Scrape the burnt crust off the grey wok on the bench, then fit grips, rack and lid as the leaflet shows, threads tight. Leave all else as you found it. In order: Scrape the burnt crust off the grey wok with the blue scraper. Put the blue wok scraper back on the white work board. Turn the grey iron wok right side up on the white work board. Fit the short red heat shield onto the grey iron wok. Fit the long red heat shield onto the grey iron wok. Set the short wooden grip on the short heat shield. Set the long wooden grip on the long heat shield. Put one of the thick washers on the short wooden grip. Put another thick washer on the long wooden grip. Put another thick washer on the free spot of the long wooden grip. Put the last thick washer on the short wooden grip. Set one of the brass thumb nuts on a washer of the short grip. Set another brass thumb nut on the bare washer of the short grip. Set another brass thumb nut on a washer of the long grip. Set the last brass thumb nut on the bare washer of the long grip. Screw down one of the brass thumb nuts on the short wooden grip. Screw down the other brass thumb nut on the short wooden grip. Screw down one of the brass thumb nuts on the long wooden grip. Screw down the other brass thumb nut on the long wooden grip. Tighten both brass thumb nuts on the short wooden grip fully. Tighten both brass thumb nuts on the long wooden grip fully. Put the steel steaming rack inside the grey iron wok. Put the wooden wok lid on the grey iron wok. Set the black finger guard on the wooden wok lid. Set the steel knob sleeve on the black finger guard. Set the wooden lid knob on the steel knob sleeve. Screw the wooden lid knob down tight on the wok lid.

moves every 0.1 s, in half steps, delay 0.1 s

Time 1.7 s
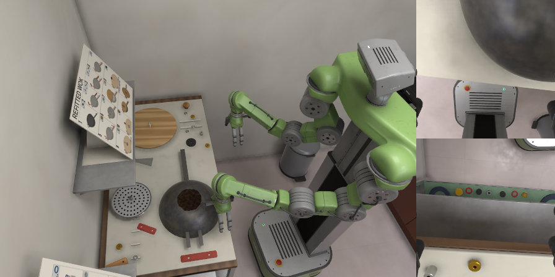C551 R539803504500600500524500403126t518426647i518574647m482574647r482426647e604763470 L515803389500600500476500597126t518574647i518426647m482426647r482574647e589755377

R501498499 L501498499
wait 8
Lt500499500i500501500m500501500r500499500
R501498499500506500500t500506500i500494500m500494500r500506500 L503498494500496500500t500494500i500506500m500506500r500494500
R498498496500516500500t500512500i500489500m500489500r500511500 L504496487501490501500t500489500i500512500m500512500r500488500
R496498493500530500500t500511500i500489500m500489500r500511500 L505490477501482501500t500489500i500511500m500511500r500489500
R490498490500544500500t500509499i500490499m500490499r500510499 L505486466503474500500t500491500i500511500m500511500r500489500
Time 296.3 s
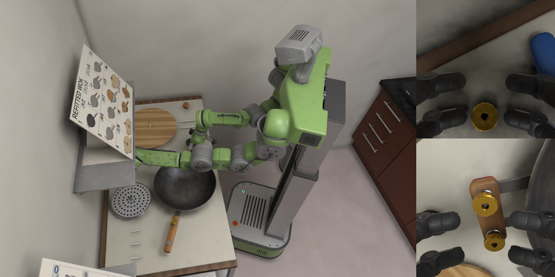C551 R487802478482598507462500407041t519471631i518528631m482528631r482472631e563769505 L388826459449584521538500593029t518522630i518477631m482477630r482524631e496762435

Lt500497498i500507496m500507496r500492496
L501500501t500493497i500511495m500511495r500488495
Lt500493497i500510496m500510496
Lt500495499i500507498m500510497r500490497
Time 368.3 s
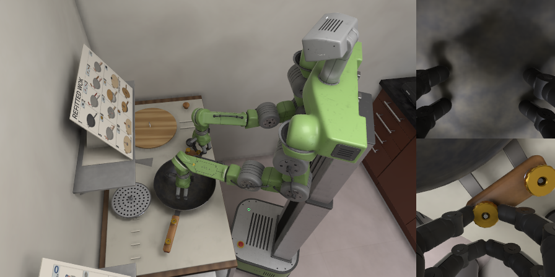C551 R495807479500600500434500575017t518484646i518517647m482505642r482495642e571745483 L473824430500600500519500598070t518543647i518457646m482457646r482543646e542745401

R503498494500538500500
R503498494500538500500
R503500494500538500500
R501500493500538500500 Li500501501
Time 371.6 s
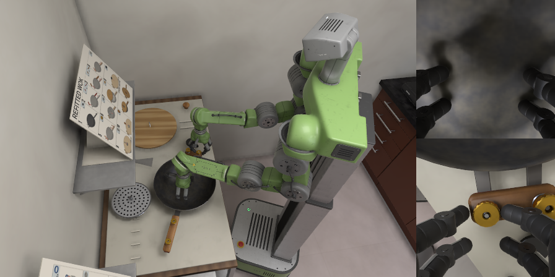C551 R492806480499600500401499516029t518477646i518523646m482522647r482477647e568746483 L473824430500600501519499598070t518543647i518457646m482457646r482543647e543745401

R492500500500460500500t500505500i500496500m500495500r500505500
Ri500496500m500495500r500505500 Lm500505501
Rt500505500i500496500m500495500r500505500
Rt500499500i500496500m500495500r500505500
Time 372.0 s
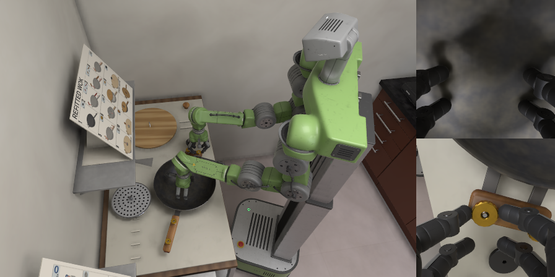C551 R491806481500600499400500492022t518481647i518519646m482518647r482482647e568746483 L473824430500600501519500598070t518543647i518457646m482457646r482543647e543745401

Ri500501500m500495500r500505500 Lr500498501
Ri500501500m500495500r500505500
R500502500500502500500m500494500r500505500
Rm500494500r500505500
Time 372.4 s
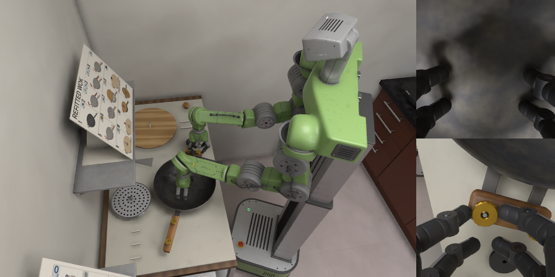C551 R491806481500600499400500492024t518480647i518520647m482512647r482488647e568746483 L473824430500600500519500598070t518543647i518457647m482457646r482543647e543745401

Rm500494500r500505500
Rm500495500r500506500
R499500499500502500500t500506499i500492498m500493497r500507497
Rt500517494i500477491m500479488r500521488
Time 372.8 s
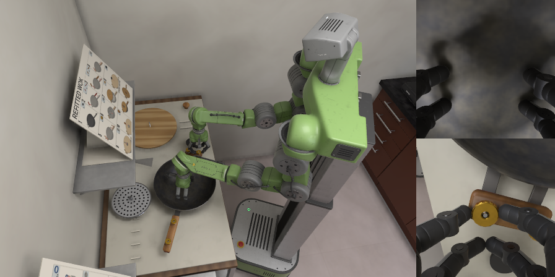C551 R491806481499600499400499493024t518480647i518520647m482506647r482493647e568746483 L473824430500600500519500598070t518543647i518457647m482457647r482543647e543745401

Rt500525488i500465482m500467477r500532478
Rt500527487i500463479m500465475r500534476
Rt500526486i500463479r500534476
R499500501t500526487
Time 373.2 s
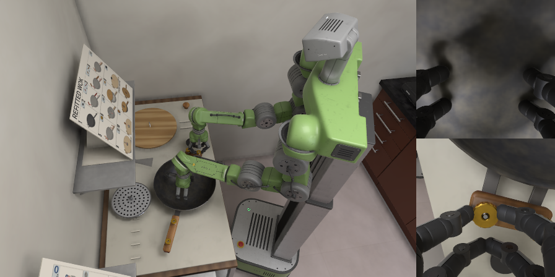C551 R491807480499600499400499494017t519484646i518517646m482504646r482495645e568746483 L473824430500600500519500598070t518543647i518457647m482457647r482543647e542745401

hold
hold
R500500503501506499500 Lm500504501
R502500504501514499500 Li500498500
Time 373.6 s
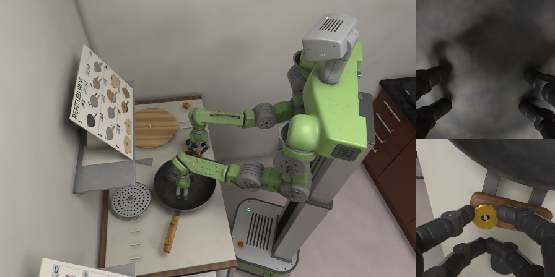C551 R491807480499600499400499494016t519484646i518516646m482504646r482495645e568747483 L473824430500600500519500598070t518543647i518458647m482457647r482543647e542745401

R503500503500524500500
R504500504500532500500
R504500504500536500500
R506500503500536500500
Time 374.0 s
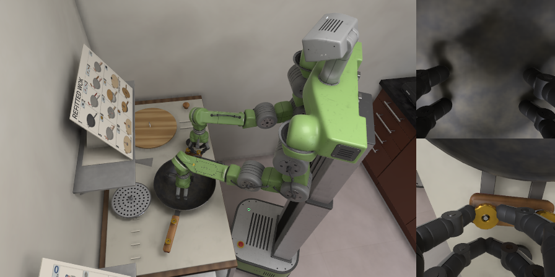C551 R492807480499600499401499512016t519485646i518516646m482504646r482495645e569746483 L473824430500600500519500598070t518543647i518457646m482457647r482543647e542745401

R506500503500538500500
R506500503501536499500
R504500504501528499500 Lm500503501
R503500503500518500500
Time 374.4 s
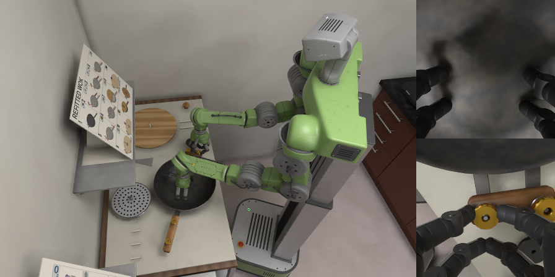C551 R493807480499600500406499535016t519485646i518516646m482504646r482495645e570745483 L473824430500600500519500598070t518543647i518457646m482457647r482543647e542745401

R499500501500500500500 Lr500497501
R499500501
Li500498501
Lr500497501
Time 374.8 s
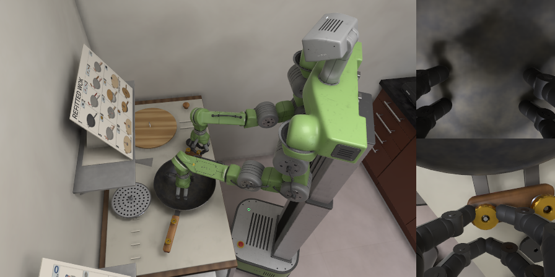C551 R493807479499600500407499537015t519485646i518516646m482504646r482495645e570745483 L473824430500600500519500598070t518543647i518457647m482457647r482543647e542745401

hold
Lm500503501
R502500504500506500500
R504502507500514497500
R504502507500526497500
R506500505501534499500 Lr500496501
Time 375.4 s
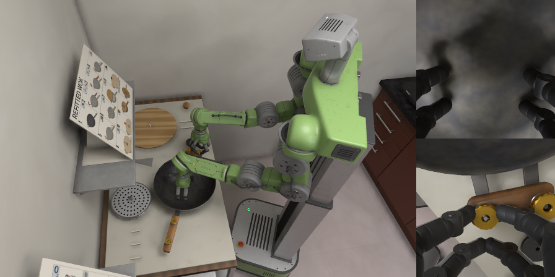C551 R493807480499600500409500541016t519485646i518516646m482504646r482495645e570744483 L473824430500600500519500598070t518543647i518457647m482457647r482543647e543745401

R507500504501538499500 Li500498500
R507502504501538499500 Lm500502501
R506502503501538499500
R507500501500540500500
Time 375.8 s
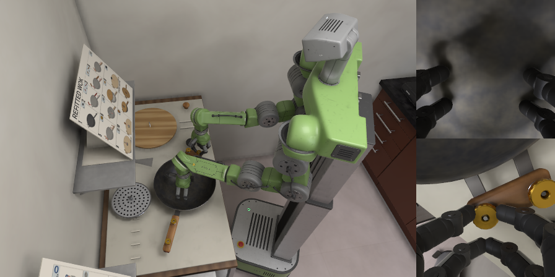C551 R494807479500600500423500564016t519484646i518516646m482504646r482495645e570743483 L473824430500600500519500598070t518543647i518457647m482458647r482544647e542745401

R507502501500540500500
R507502501500540500500t499524488i501464479e506500500 Lm500501500
R507500501501534499500i501464479e503510500 Le506508497
R507500501500528497500i501464479
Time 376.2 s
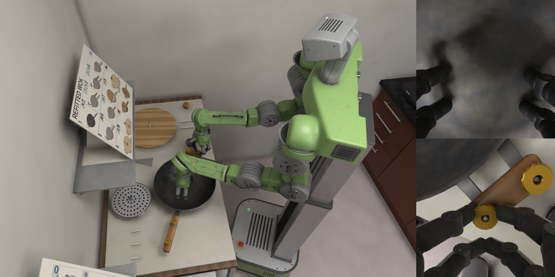C551 R494807478499600500441500580016t519484646i518516646m482504646r482495645e571742483 L473824430500600500519500598070t518543647i518457647m482458647r482543647e542745401

R506502503500518497500i501464479
R504502504500510500500i501464479
Ri501464479 Lm500501501
hold
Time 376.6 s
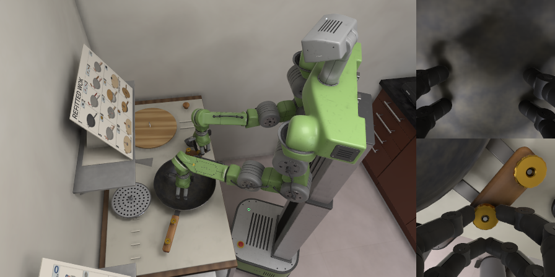C551 R495807478500600500452500588016t518484646i518516646m482504646r482495645e572743483 L473824430500600500519500598071t518543647i518457646m482457646r482543646e543745401

Rt500522489i501467481m500468478r500531479
R506502505501500499500t500510496i501484493m500484492r500515492
R507502507503500497500t500499500i500500501m500500501r500500501
Ri500501500m500501500r500499500
R506502505501498499500t500500499i500501500m500501500r500499500
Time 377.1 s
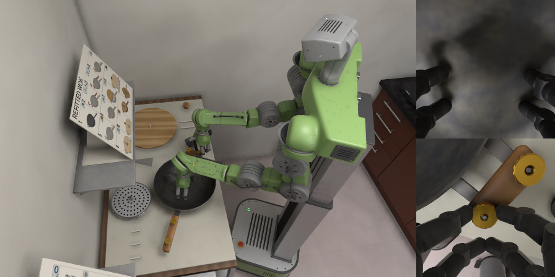C551 R495806478500600501452500588020t518481646i518518647m482506647r482493647e572743483 L473824430500600500519500598071t518543647i518457646m482457646r482543646e543745401

R503502506499484499500t500500499i500501499m500501499r500499499
R496500507499462499500t500498499i500503499m500503499r500497499
R490500507500438500500t500493500i500507500m500512500r500488500
R488502507500418500500i500506501m500514501r500487501
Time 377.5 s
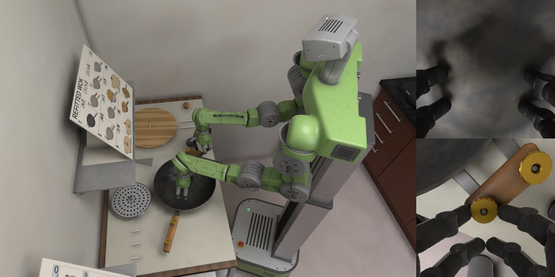C551 R495807480501600500432500573028t518478646i518521646m482511646r482489646e571744483 L473824430500600500519500598071t518543647i518456647m482456646r482542646e542745401

R488502507500406500500t500497501i500502501m500512501r500489501 Li500500501r500497501
R486500506500402500500t500501500i500499500
R486500503500414500500t500503501i500498500
R487500502500430500500t500501500m500498500r500501500
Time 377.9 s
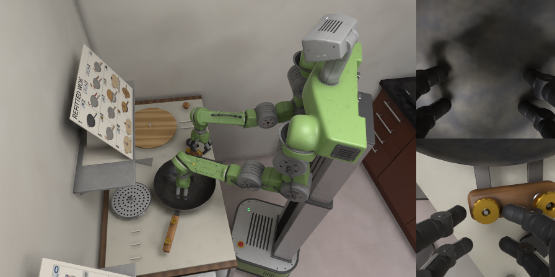C551 R493807481500600500403500524033t518475646i518524647m482522647r482478647e570746483 L473824430499600500519500598071t518543647i518456647m482457647r482542646e542745401

R492500500500456500500t500504500i500495500m500494500r500505500 L507526496m500502501
R496500499500480500500t500505500i500495500 Li500501500r500498501
Ri500495500m500494500r500505500
Rt500505500i500499500m500494500r500505500 Lm500503501
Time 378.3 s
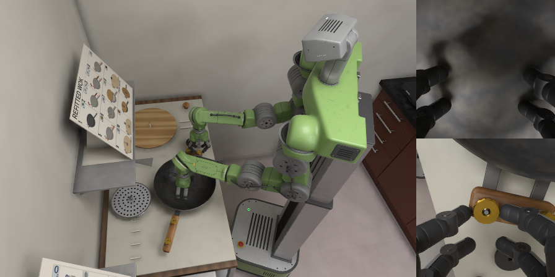C551 R492807481500600500400500497024t518480647i518520647m482517647r482482647e568747483 L473824430499600500519500598071t518543647i518456647m482457647r482542646e543745401

R499502499501502499500t500505500m500494500r500505500
Rt500505500m500494500r500505500
R500500500500502500500t500499500m500494500r500506500
Rm500494500r500506500 Lr500498501
